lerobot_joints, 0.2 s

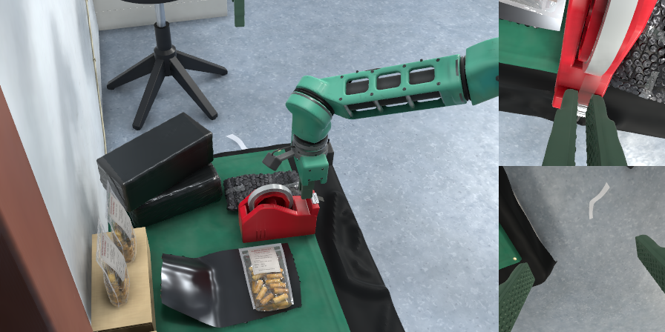R joints 10 -49 36 108 39 -117 30, 253 -278 265, 0 0 -100, 0 -100 0, 104. L joints -20 -52 22 97 22 -79 47, 148 183 100, 0 0 -100, 8 -100 0, 10. Torso joints 39. Base. Camera 320 990 1005, -5 -70 -71, -100 8 -1
{"right_j1.pos": 9.8, "right_j2.pos": -49.1, "right_j3.pos": 36.2, "right_j4.pos": 108.3, "right_j5.pos": 39.4, "right_j6.pos": -117.4, "right_j7.pos": 29.6, "right_grip.pos": 100, "left_j1.pos": -20.2, "left_j2.pos": -51.7, "left_j3.pos": 21.6, "left_j4.pos": 97.4, "left_j5.pos": 22.4, "left_j6.pos": -79.4, "left_j7.pos": 47.2, "left_grip.pos": 10, "t1.pos": 39.0, "forward.pos": 0.0, "left.pos": 0.0, "turn_left.pos": 0.0}

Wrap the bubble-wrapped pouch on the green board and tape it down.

{"right_j1.pos": 10.0, "right_j2.pos": -49.3, "right_j3.pos": 36.2, "right_j4.pos": 108.5, "right_j5.pos": 39.4, "right_j6.pos": -117.4, "right_j7.pos": 29.4, "right_grip.pos": 100, "left_j1.pos": -23.0, "left_j2.pos": -52.7, "left_j3.pos": 20.6, "left_j4.pos": 97.2, "left_j5.pos": 21.8, "left_j6.pos": -76.7, "left_j7.pos": 48.9, "left_grip.pos": 0, "t1.pos": 38.9, "forward.pos": -0.1, "left.pos": -0.2, "turn_left.pos": 0.0}
